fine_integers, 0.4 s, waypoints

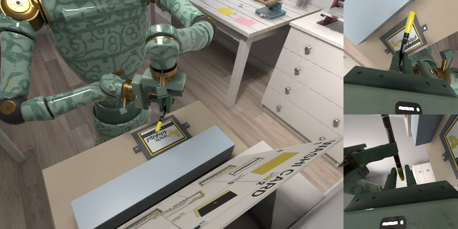R 497 55 141, 71 70 0, 0 0 -100, 23. L 534 13 147, 1 1 -100, -72 -69 -1, 10. Base. Camera 945 -219 616, -58 36 -73, 53 85 0
49724,5534,14085,-14779,6208,-6195,2303,53420,1306,14667,-28823,12233,-150,976,0,0,0

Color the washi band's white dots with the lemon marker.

49752,5535,14064,-14802,6244,-6195,27,53823,928,14706,-28888,12172,-124,0,-6,9,-3
